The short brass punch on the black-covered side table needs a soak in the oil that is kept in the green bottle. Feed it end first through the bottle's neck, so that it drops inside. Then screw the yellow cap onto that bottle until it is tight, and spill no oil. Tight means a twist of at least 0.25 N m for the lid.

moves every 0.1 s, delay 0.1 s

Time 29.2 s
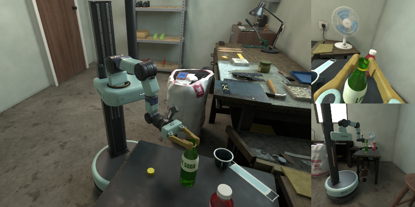C530 R536618377568501427427500432022e490568427

R494495520499497500500
R492497523499497500500
R492498525499497499500
R492499526500497499500
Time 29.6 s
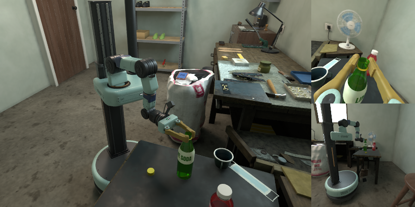C530 R533617386571501430430500429022e490565428

R492499525500497500500
R492499522499497500500
R494499518
R496501512
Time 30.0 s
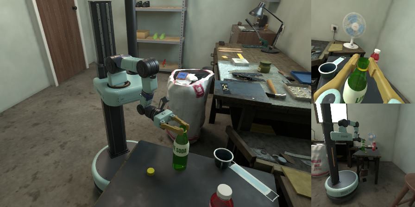C530 R529617396574501432432500426022e492566430

R498503505500499499500
R500505501
R500505500
R499504501
